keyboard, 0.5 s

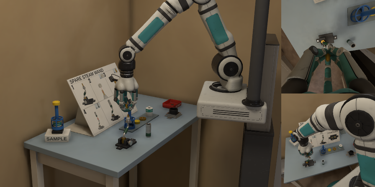R -58 639 1773, -1 100 0, 99 0 -12, 11, tips 0 -15 146, 12 -5 147, 7 10 146, -8 10 146, -14 -4 146. Base. Camera 814, 0 31 95, 100 -1 0

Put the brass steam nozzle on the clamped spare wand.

> d7 f9 w2 x11
